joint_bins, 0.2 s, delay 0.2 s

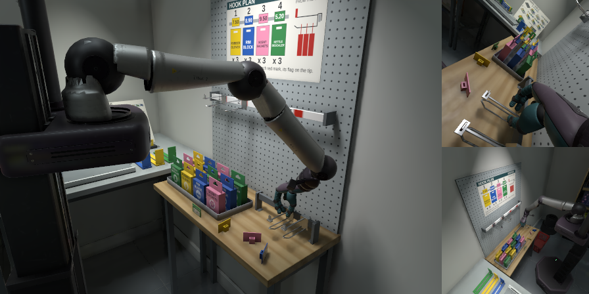R joints -1 97 -12 41 56 68 -139, 602 80 80, 1 5 -100, -27 96 4, 16, tips 15 32 124, 24 62 126, 6 62 125, -10 40 66, -21 40 59. Torso joints 913. Base. Camera 84 -668 606, 34 89 -31, 93 -35 0

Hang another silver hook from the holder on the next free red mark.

128 128 128 128 128 128 128 3 128 131 128 127 125 128 128 124 128 128 128 128 128 128 128 128 128 128 128
